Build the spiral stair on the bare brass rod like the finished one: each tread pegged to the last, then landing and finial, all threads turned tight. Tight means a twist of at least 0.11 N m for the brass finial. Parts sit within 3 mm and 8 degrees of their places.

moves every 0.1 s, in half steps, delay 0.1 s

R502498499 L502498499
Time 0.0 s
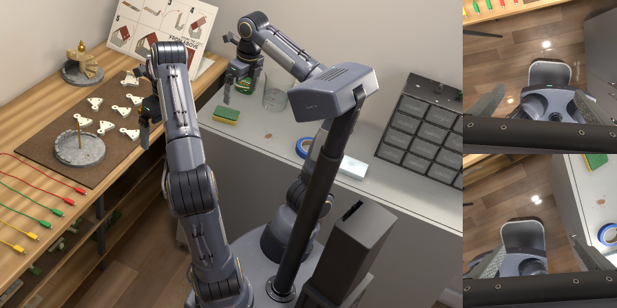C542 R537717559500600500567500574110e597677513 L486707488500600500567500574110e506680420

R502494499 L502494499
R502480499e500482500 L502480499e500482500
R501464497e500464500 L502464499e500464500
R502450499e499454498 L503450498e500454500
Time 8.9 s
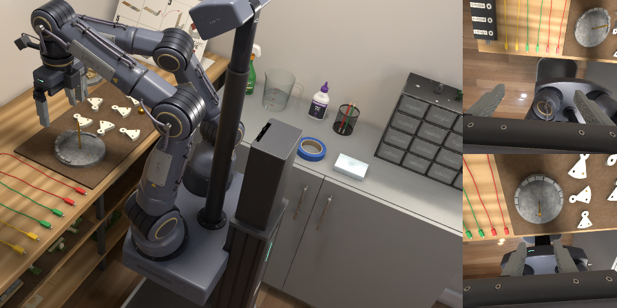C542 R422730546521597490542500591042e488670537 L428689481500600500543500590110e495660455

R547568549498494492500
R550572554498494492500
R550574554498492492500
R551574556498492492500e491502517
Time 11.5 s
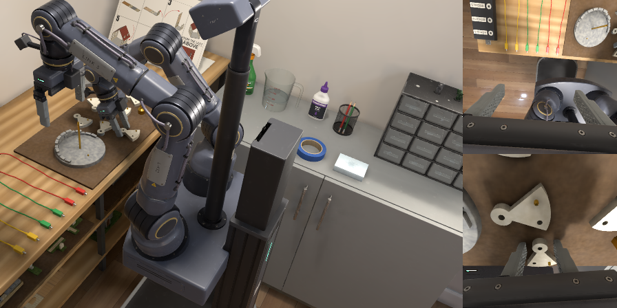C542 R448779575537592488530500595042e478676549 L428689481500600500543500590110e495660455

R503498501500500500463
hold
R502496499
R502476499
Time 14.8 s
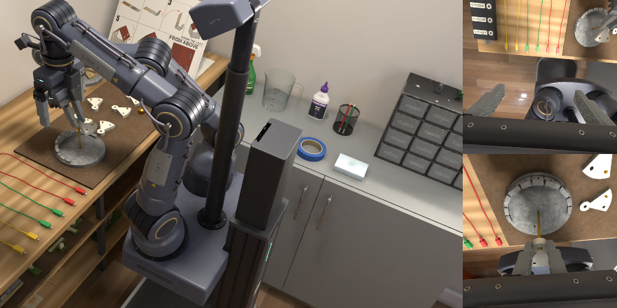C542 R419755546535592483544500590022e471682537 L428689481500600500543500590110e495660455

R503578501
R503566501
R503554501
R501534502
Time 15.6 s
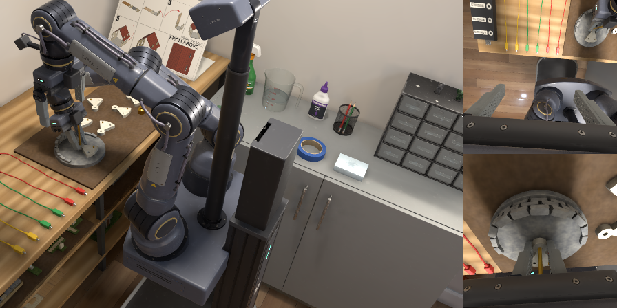C542 R419775546535592483544500590022e466688535 L428689481500600500543500590110e495660455

R503502501
hold
hold
R503498501
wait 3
R502498499500500500512
hold
hold
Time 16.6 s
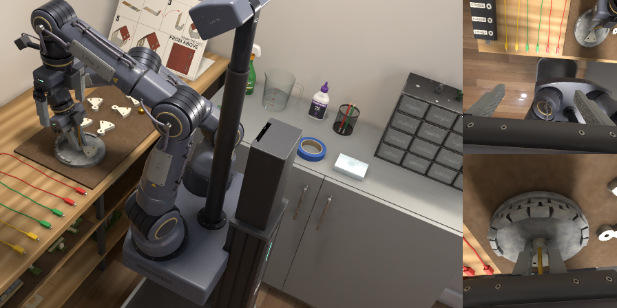C542 R419775546535592483544500590022e466688535 L428689481500600500543500590110e495660455

hold
R503492501500500500508
R503474501
R503450501
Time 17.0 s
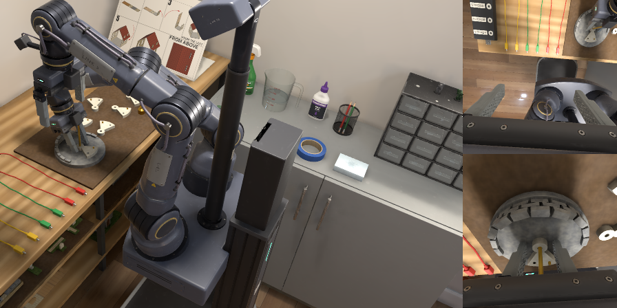C542 R419774546535592483544500590042e467687536 L428689481500600500543500590110e495660455

R503422501
R502402503
R505396509
R512410528e523478515
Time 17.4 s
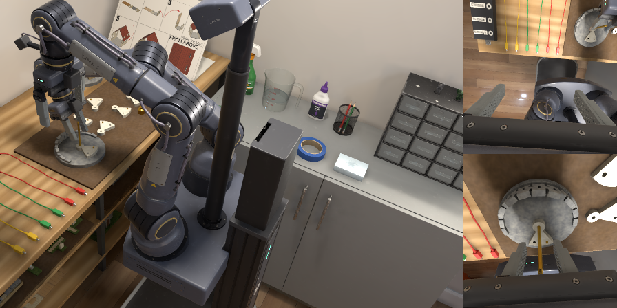C542 R419757546535592483544500590042e472681538 L428689481500600500543500590110e495660455

R522448561500502500500
R532488590500504500500
R536516602500504500500
R536528602500504500500
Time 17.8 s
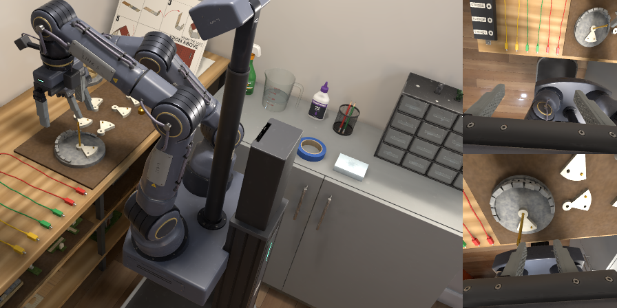C542 R424749561534592482545500589042e475678545 L428689481500600500543500590110e495660455

R533532596e495504538
R534532601500502500500e491508540
R534532601500504500500
R534532598
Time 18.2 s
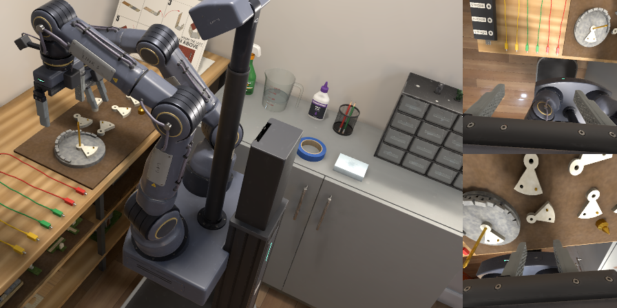C542 R431755582534592481547501588042e474679555 L428689481500600500543500590110e495660455

R534532598502504499500
R534532598
R535534600501504502500e484524551
R532532595
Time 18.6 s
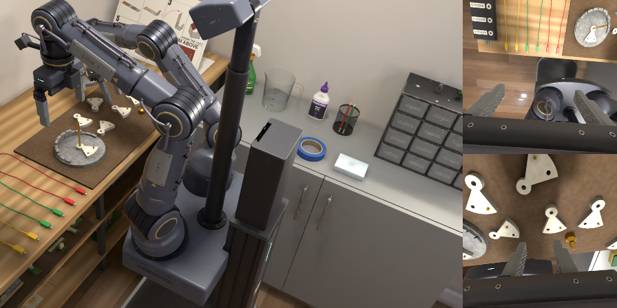C542 R438763603534592480550500587042e472683566 L428689481500600500543500590110e495660455

R530530591500502500500
R531526584502502499500
R523520563
R513512539501502502500
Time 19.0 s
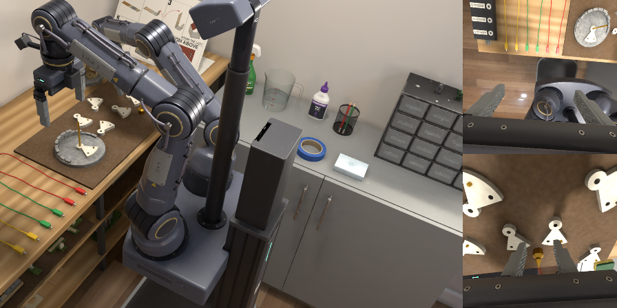C542 R444769622533592479551500586042e470688577 L428689481500600500543500590110e496660455

R508506518
R503500505
hold
hold
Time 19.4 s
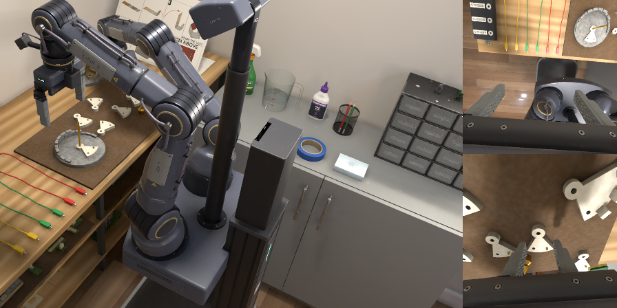C542 R445770625533592479552501585042e470689578 L428689481500600500543500590110e496660455

hold
hold
R501498497
R500498496
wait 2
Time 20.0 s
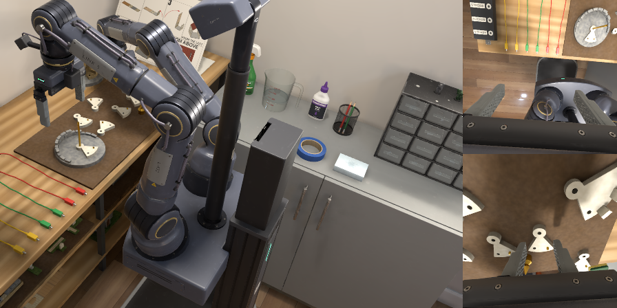C542 R445770625533592479552501585042e470689578 L428689481500600500543500590110e496660455

hold
R503516501
R503532501
R502540499
R502534499
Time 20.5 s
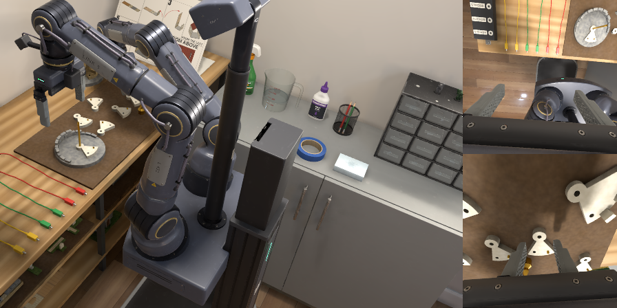C542 R445775625533592479552501585042e469691579 L428689481500600500543500590110e496660455

R503520498
R502506499
hold
R502498499502500499460
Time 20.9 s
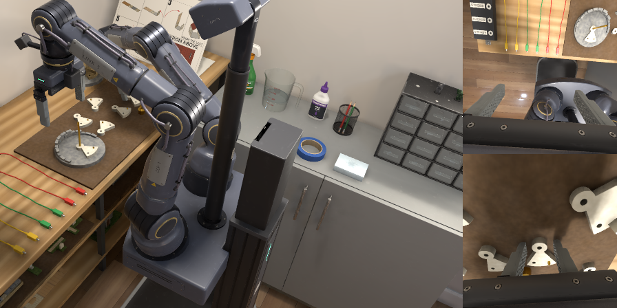C542 R445779625533592479552501585042e468692579 L428689481500600500543500590110e496660455

R502498499502500499460
R502498499500500500460
R502498499500500500464
hold
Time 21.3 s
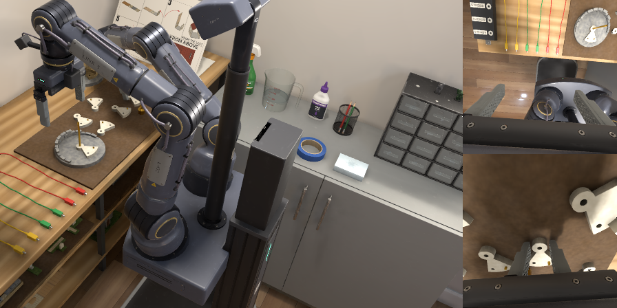C542 R446779625533592480552500585022e468692579 L428689481500600500543500590110e496660455

hold
R502496499
R502478499500498500500
R502454499500494500500e508486490
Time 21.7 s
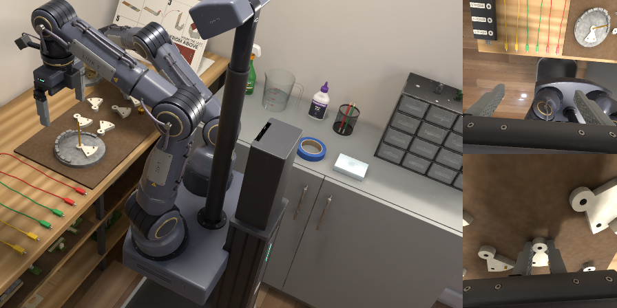C542 R446777625534592480552500586022e469691579 L428689481500600500543500590110e496660455

R502426499500490500500e515478486
R502404499500484500500e522470487
R500390496500480500500e526466485
R498394485500478500500e524468481
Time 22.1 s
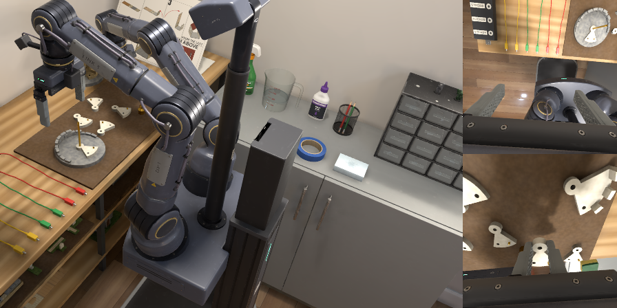C542 R445759625535592484542500591022e473685576 L428689481500600500543500590110e496660455

R489406458500476500500e522468466
R481428432499476498500
R473456411499476498500
R468478398500478500500
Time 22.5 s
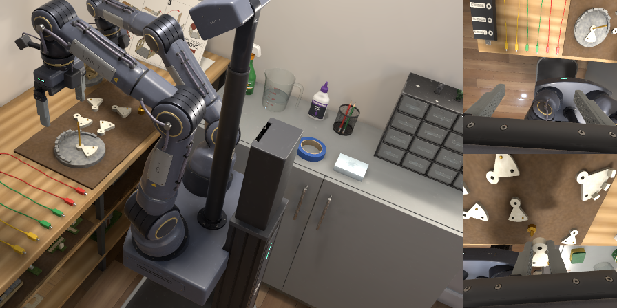C542 R441743613538592490526500597022e477678567 L428689481500600500543500590110e495660455

R467494392500480500500
R468498394500480500500
R469500395500480500500e497494444
R468498394498480501500e495498445
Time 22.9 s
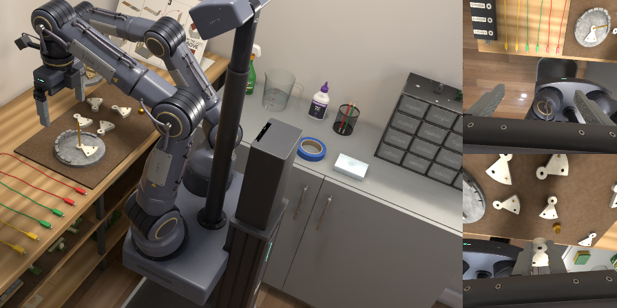C542 R434743590539592496511500599022e479675555 L428689481500600500543500590110e495660455

R468498394498480501500e493502448
R466500395500480500500
R466500395500480500500
R467498396500482500500
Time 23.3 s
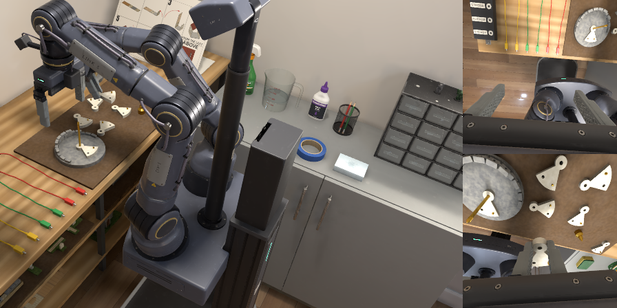C542 R426743568539592502496499600022e477676544 L428689481500600500543500590110e495660455

R470500402498482501500
R472504410498482501500
R480510431500486500500
R486518453500490500500e486518471
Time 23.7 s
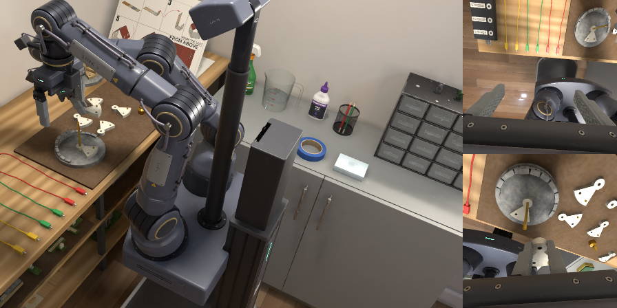C542 R420744549538592507484500599022e475679536 L428689481500600500543500590110e495660455

R494514478
hold
hold
hold
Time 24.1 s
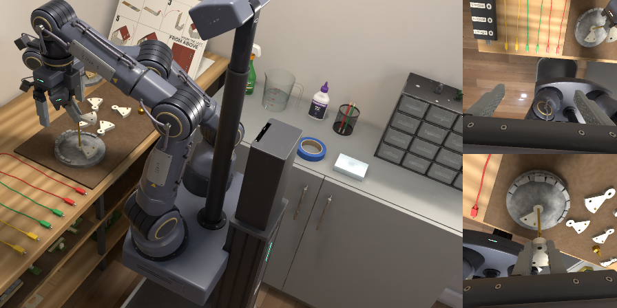C542 R419746546538592507482500598022e474681534 L428689481500600500543500590110e495660455

R503498501
R504498502
hold
R504498502
hold
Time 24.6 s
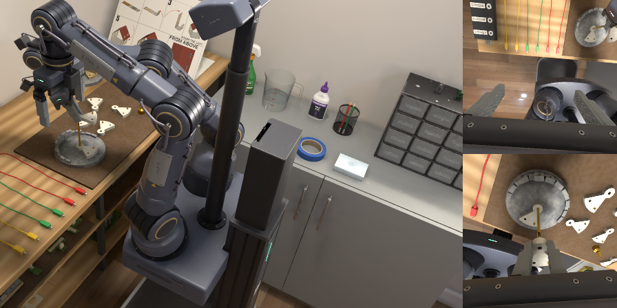C542 R419746547538592507482500598022e474681534 L428689481500600500543500590110e495660455

hold
R503506501500498500500
R502514499
R502522499
R502526499
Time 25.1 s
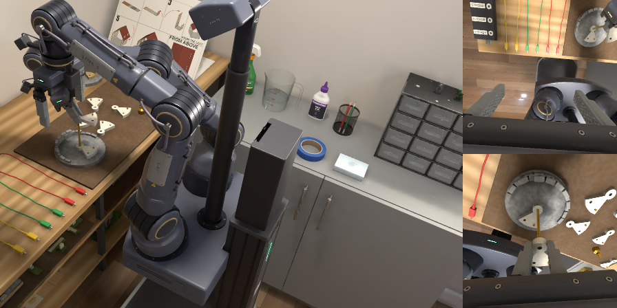C542 R419749547538592508481500598022e473681534 L428689481500600500543500590110e495660455

R503540501
R503554501
R503566501
R503572501
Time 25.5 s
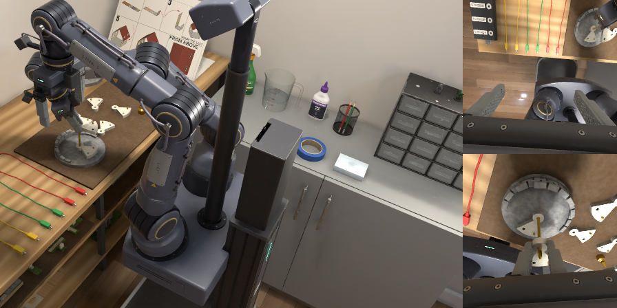C542 R419759547538592508481500598022e471683533 L428689481500600500543500590110e495660455

R503562501e482520490
R503548501e484518489
R503530501
R503518501
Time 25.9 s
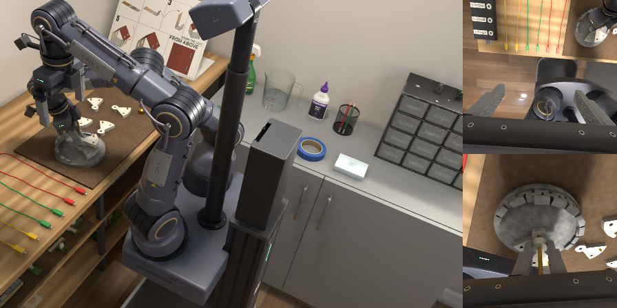C542 R419770547538592507481500598022e468686532 L428689481500600500543500590110e495660455

R503512501
R503510501
hold
hold
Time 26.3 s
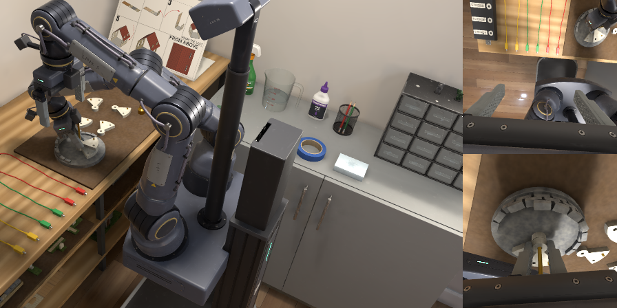C542 R419772547538592507481500598022e468687532 L428689481500600500543500590110e495660455

R503498501
hold
hold
hold
R503498501500500500512
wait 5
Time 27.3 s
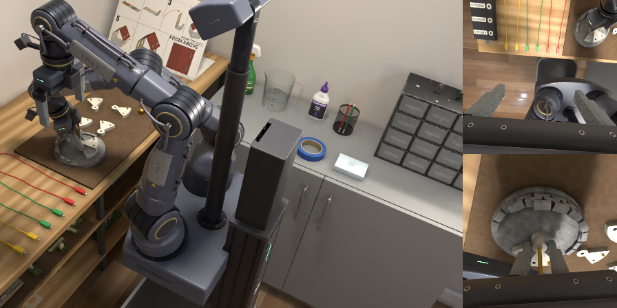C542 R419772547538592507481500598034e468687532 L428689481500600500543500590110e495660455

R502492499500500500508
R502474499
R501448502
R501420502
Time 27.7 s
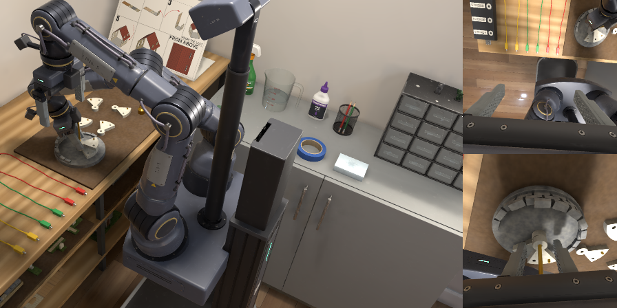C542 R419769547538592507481500598042e469685532 L428689481500600500543500590110e495660455

R504402507
R509400520499504503500
R515418545500512507500e533466525
R523462575498520513500e536464534
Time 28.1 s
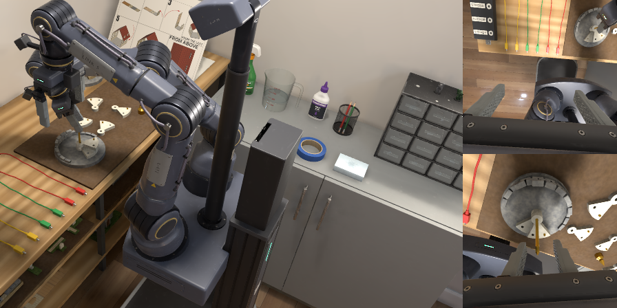C542 R420749549537593507483500599042e476679536 L428689481500600500543500590110e495660455

R529500597497526518500e537466543
R530530603498528520500
R529544597499526519500
R528550595502526520500
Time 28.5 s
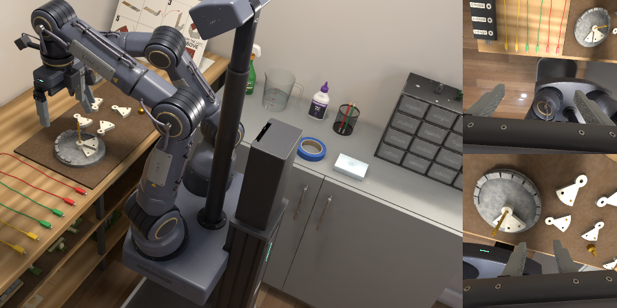C542 R425751569525597499502501600042e483672546 L428689481500600500543500590110e495660455

R527550593504526519500
R527550593504528519500
R526550596504528519500e505498536
R525546590504524519500e501502534
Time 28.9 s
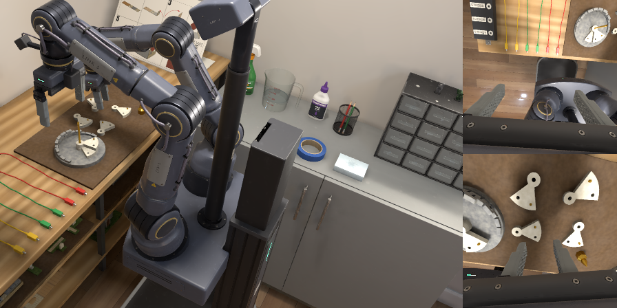C542 R431762589511599497522500598042e485671554 L428689481500600500543500590110e495660455

R522540577505522516500
R518530562504518511500
R512518540504510507500
R506508518503504505500
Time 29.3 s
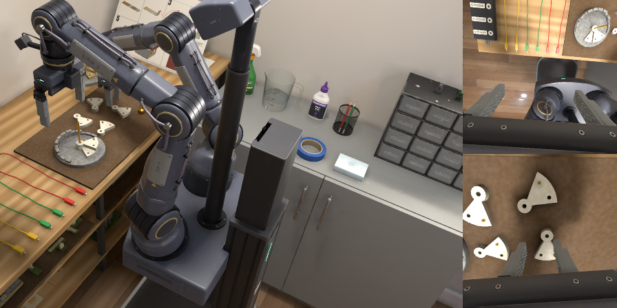C542 R435770605501600499536500593042e485672560 L428689481500600500543500590110e495660455

R502502503501502502500
R501498497
hold
R502504499
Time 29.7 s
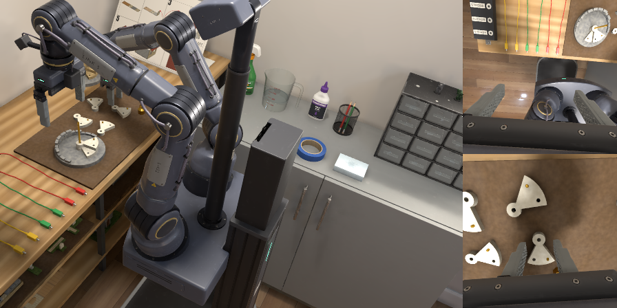C542 R435771606500600500537500593042e485672560 L428689481500600500543500590110e495660455

R502520499
R501536497
R501540497
R501532497500500500460
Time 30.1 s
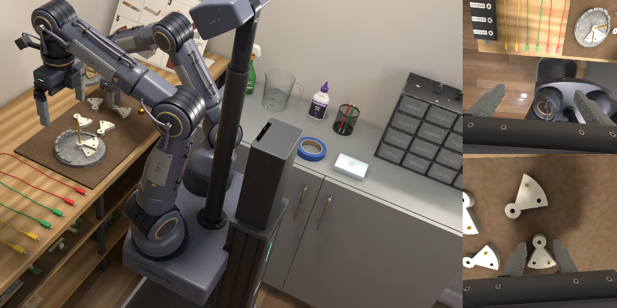C542 R435776606500600500537500593042e482674561 L428689481500600500543500590110e495660455

R502514499500500500460
R502504499500500500460
R502498499501500502465
hold
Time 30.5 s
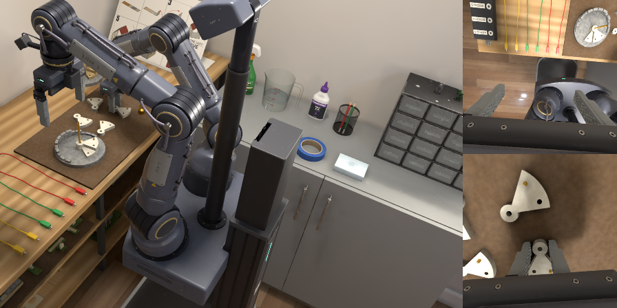C542 R435779606500600500537500593022e481674562 L428689481500600500543500590110e495660455

hold
R502490499500498500500
R502472499500494500500
R502446499500486500500
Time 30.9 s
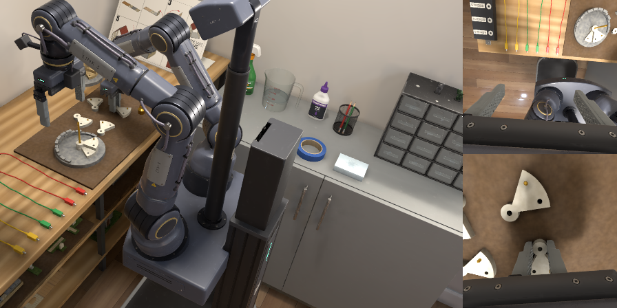C542 R435778605500600500536500593022e483673562 L428689481500600500543500590110e495660455

R503420501500476500500e536476495
R501400497500466500500
R499392491500460500500
R495394475500454500500
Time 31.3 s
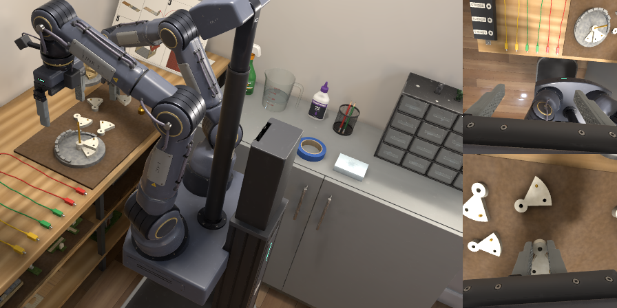C542 R435760605500600500517500599022e493668561 L428689481500600500543500590110e495660455

R487414447499450498500
R478436420499448498500
R475464401500452500500e515492470
R471484392500456500500
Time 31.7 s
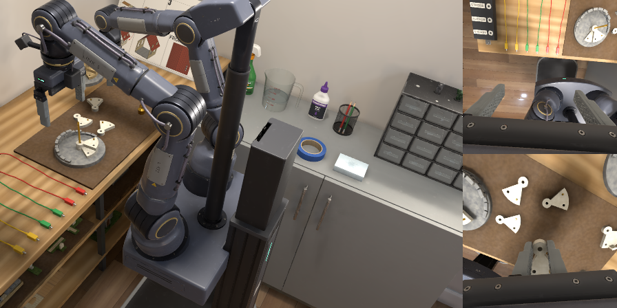C542 R431744593500600500481500598022e499665558 L428689481500600500543500590110e495660455

R473496391500460500500
R472500389500460500500
R473500391500460500500
R471500392500460500500
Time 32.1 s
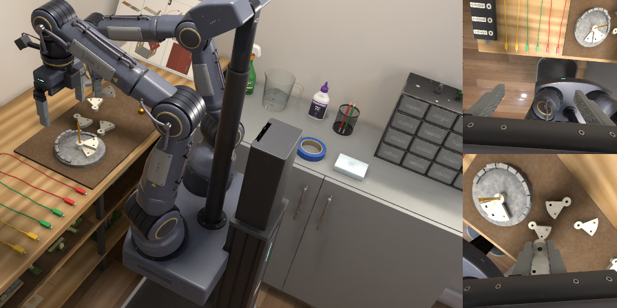C542 R425743570500600500452500588022e498665551 L428689481500600500543500590110e495660455

R472502398498462501500e481508464
R477506414498468501500
R484512437498476501500
R491516461500484500500
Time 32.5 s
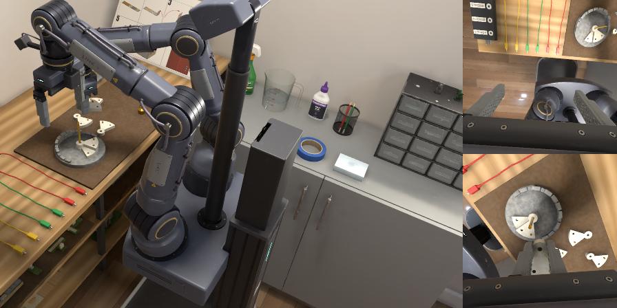C542 R419744550500600500431500573022e495666545 L428689481500600500543500590110e495660455

R499510482500492500500
hold
hold
hold
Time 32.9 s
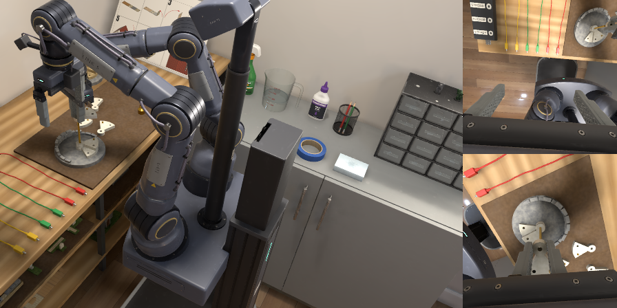C542 R418746546500600500427500569022e494667544 L428689481500600500543500590110e495660455

R502508503
R500516504
R501524502
R503532501
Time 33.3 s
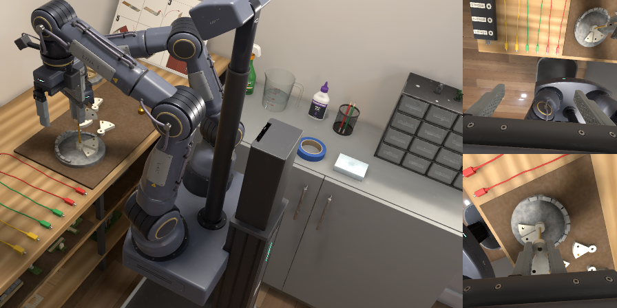C542 R418749547500600500428500569022e493667544 L428689481500600500543500590110e495660455

R503550501
R503566501
R503572501
R503562501e478512490
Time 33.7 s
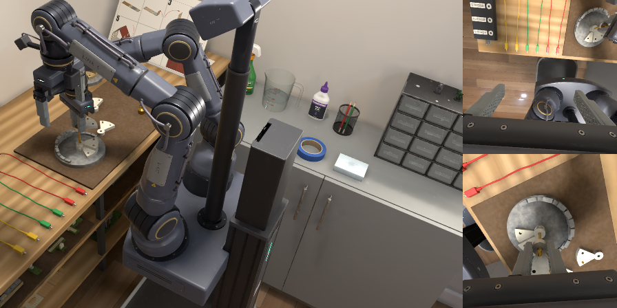C542 R418760546500600500427500569022e488669544 L428689481500600500543500590110e495660455

R503542501e482510490
R503522501e490506494
R503514501e494504497
R503510501
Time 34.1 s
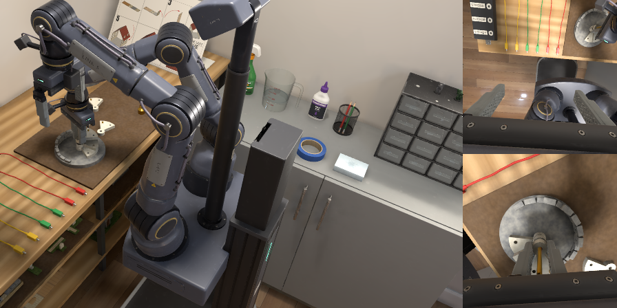C542 R418769546500600500428500569022e486671542 L428689481500600500543500590110e495660455

R503506501
hold
hold
R503498501
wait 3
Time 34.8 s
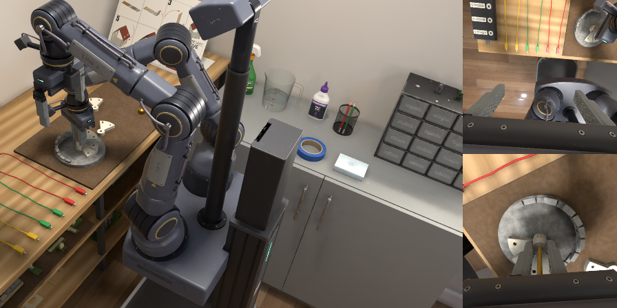C542 R418770546500600500428500569022e485671542 L428689481500600500543500590110e495660455

R503498501500500500512
hold
hold
hold
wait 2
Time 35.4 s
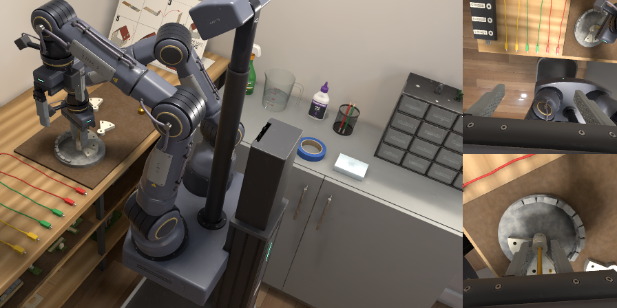C542 R418770547500600500428500569034e486671542 L428689481500600500543500590110e495660455

R502492499500500500508
R502474499
R501448502
R501418502
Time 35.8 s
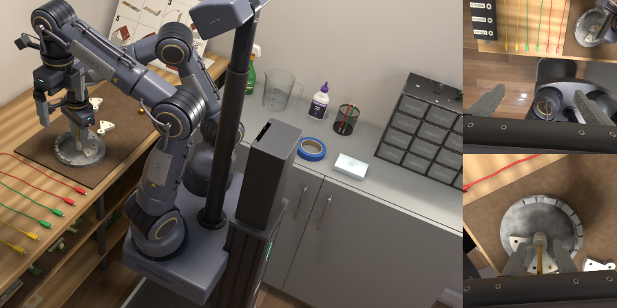C542 R418764547500600500428500569042e488670543 L428689481500600500543500590110e495660455

R509406511500504500500
R526422536500516500500
R544454562500528500500e547478525
R556488583500536500500e544482528
